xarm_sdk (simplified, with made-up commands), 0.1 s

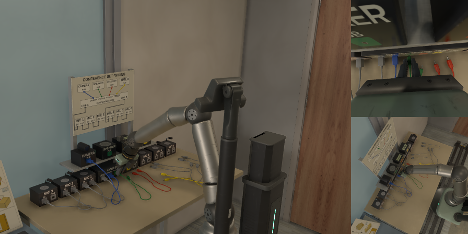R 612 2 35, 50 0 -87, 0 -100 0, 10. Base. Camera -650 1101 806, 62 -73 -28, -76 -65 4
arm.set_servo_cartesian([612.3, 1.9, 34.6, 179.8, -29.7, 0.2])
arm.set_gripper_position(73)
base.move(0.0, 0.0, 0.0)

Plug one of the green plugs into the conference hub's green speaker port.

arm.set_servo_cartesian([628.2, 2.3, 33.4, 180.2, -31.8, 0.0])
arm.set_gripper_position(0)
